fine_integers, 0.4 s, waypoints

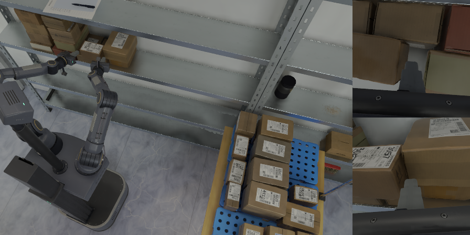R 682 74 1138, 89 32 -34, 32 -95 -6, 0. L 658 264 1139, 94 -8 -33, 6 100 -7, 0. Base. Camera -283 -817 2583, 45 17 -87, 39 -92 2
68182,7387,113836,-23658,-3323,-16495,0,65808,26411,113899,144,19064,-1081,0,0,0,0

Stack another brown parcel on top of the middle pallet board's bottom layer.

69829,9134,113888,-23649,-3343,-16512,33,68131,25208,113989,135,19061,-1080,43,-3,6,2
